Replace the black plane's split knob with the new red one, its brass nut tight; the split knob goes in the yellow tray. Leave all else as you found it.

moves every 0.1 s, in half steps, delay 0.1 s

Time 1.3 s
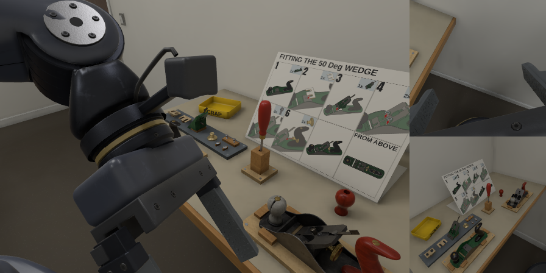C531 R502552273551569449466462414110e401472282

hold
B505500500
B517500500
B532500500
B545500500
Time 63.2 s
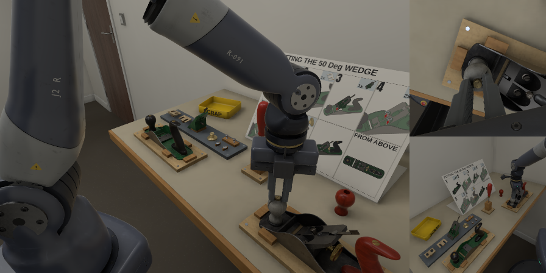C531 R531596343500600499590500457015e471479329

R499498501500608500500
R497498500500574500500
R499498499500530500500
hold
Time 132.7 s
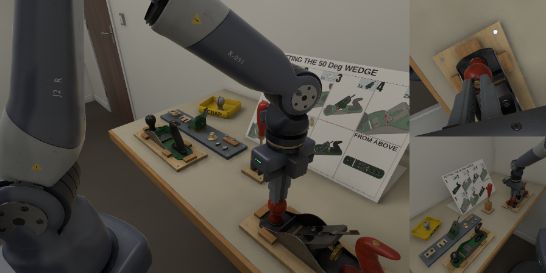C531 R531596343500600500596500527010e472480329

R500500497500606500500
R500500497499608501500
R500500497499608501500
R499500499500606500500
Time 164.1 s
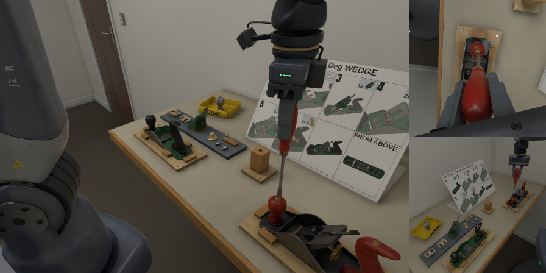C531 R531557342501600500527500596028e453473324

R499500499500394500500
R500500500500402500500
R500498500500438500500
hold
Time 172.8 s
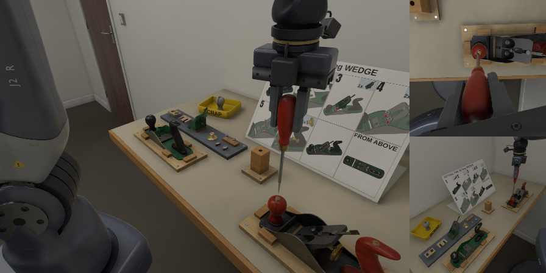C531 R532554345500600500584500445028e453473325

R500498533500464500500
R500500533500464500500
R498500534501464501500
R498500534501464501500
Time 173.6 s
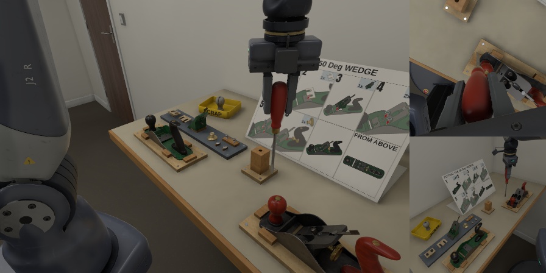C531 R532554359500600500600500497028e456474329

R500500533500464500500
R500498533501464499500
R500500533501464499500
R498500534500464500500
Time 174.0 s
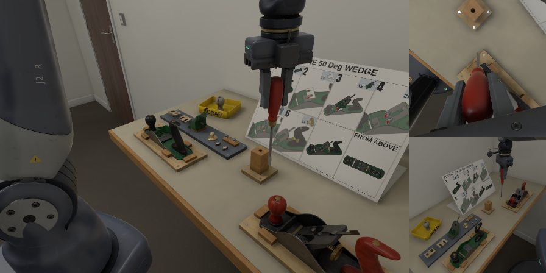C531 R532554367501600500597499524028e458475332

R498500534500464500500
R498498534500464500500
R500498533500466500500
R498500534500464500500
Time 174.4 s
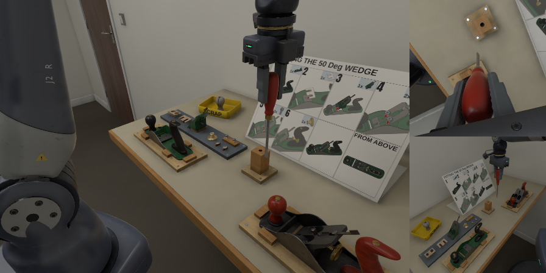C531 R532554374500600500587500549028e460476335

R498500534500464500500
R500498535501464499500
R500500533501464501500
R499500530501464501500
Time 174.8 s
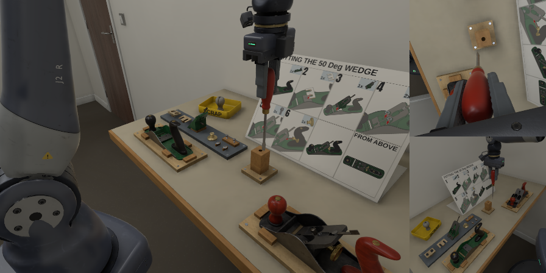C531 R532554382500600500570500571028e462477338

R499502527500466500500
R499506521501470499500
R498514517500476500500
R499518513500484500500
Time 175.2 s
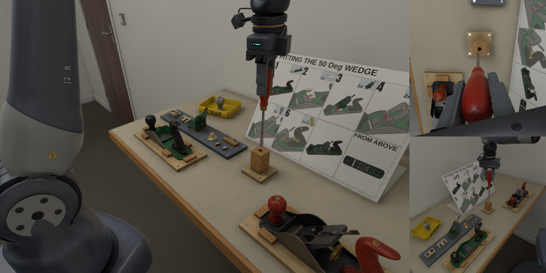C531 R532556387500600500552500585028e464478341

R500514508
hold
hold
hold
hold
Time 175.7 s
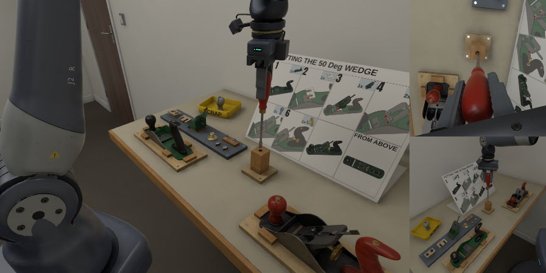C531 R532558388500600500550500587028e464479342

R500498497
R498498496
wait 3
R500500500
R501504499
R501508499
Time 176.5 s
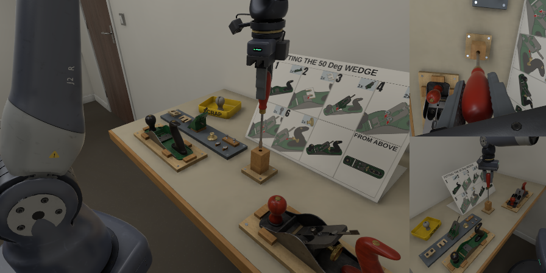C531 R532558388500600500550500587028e464479342

R500508497
R499508499
R500506500
R500504500
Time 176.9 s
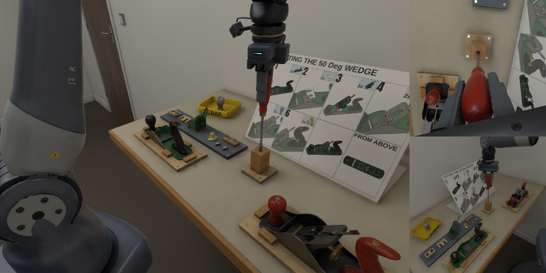C531 R532560388500600500550500587028e465479342

hold
hold
hold
R499502499500494500500
R499506499500488500500
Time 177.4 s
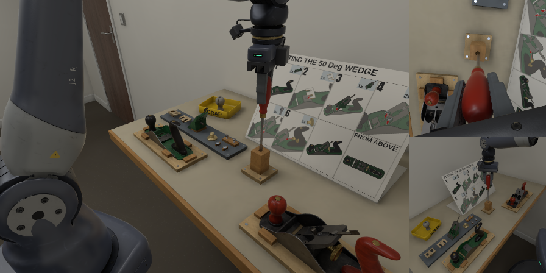C531 R532561388500600500549500587028e465479342

R499510499500480500500
R499514499500472500500
R499518499500466500500
R500518500500464500500
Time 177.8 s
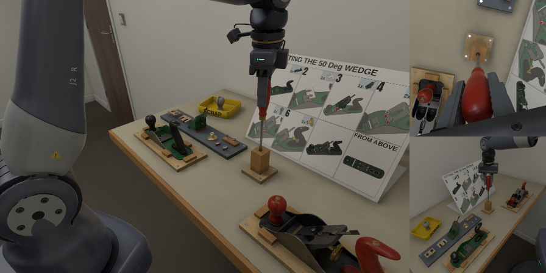C531 R532564388500600500534500594028e466480343

R501518499500466500500
R500520497500466500500
R500520497501464499500
R501520496503464500500
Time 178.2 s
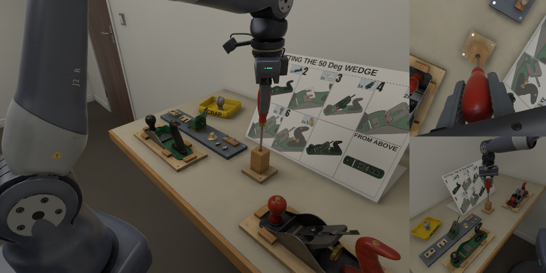C531 R532568388500600500508500600028e467480343

R501518496504466501500
R501518496503466500500
R501516496501472501500
R500512497501478501500
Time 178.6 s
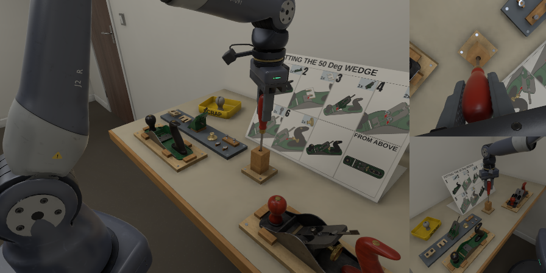C531 R532573387499600502482498598028e469481344

R501510499501486501500
R499510499500494500500
R499508499
hold
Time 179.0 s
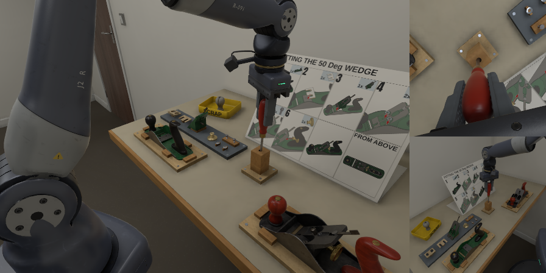C531 R533575387498600502473497596028e469482344

hold
hold
R499498499500500500520
hold
hold
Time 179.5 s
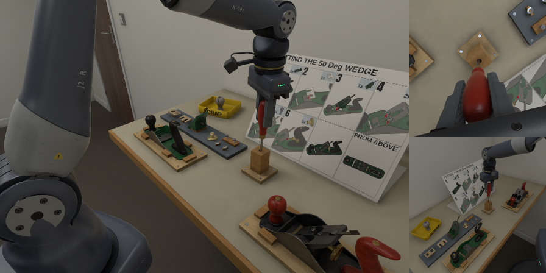C531 R532575387498600502473497596036e469482344

hold
hold
hold
R497490497500500500503
R493476496499498499500
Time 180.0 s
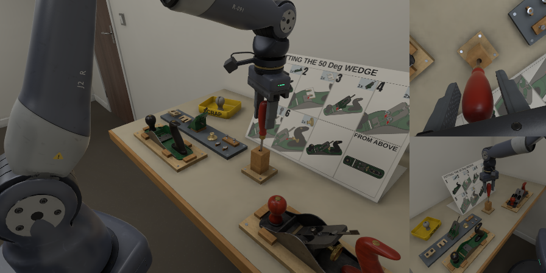C531 R532575387498600502473498596048e469481344

R481458491498498496507
R468442484500500494500
R460440476505500486504
R458452472513500477500
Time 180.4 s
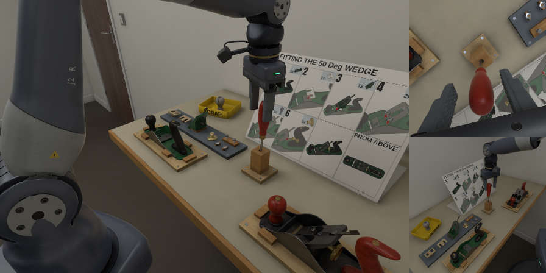C531 R528566385502600502473499596061e459476338

R458462469519500471504
R455468466520500470500
R454470465520502470503
R456472465520502472500
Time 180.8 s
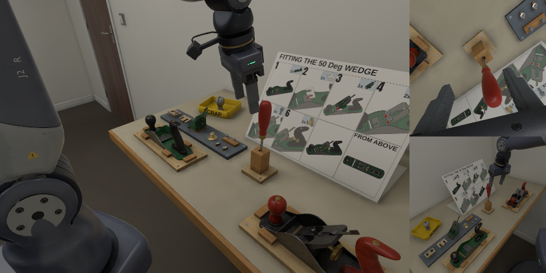C531 R518558378523596516471492595068e437470323

R464478469516500477500
R474484478511500483500
R486490489507500490500
hold
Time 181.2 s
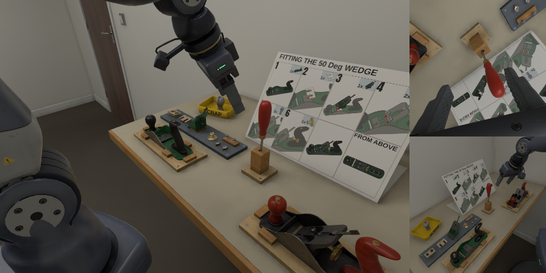C531 R511553372538589526470486594068e423471313

R499500499500500500503
hold
hold
hold
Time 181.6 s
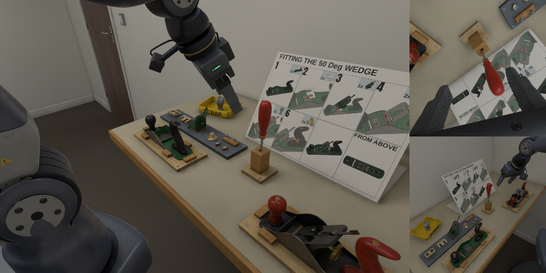C531 R510553372539588526470485594071e423471313

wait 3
R503500500
hold
R501500501
hold
hold
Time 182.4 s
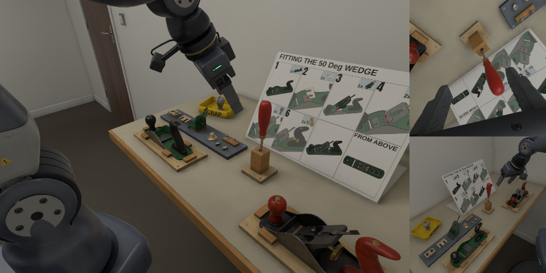C531 R511553372539588526470485594071e423471313

hold
hold
hold
hold
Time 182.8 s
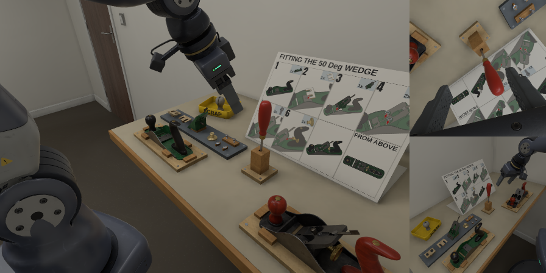C531 R511553372539588526470485594071e423471313

hold
hold
hold
hold
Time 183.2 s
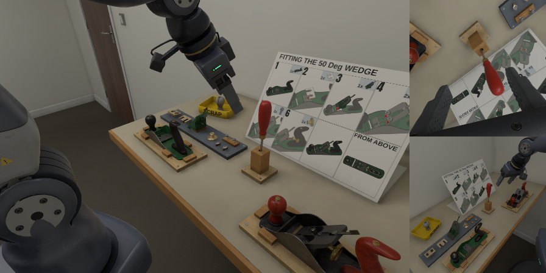C531 R511553372539588526470485594071e423471313

done
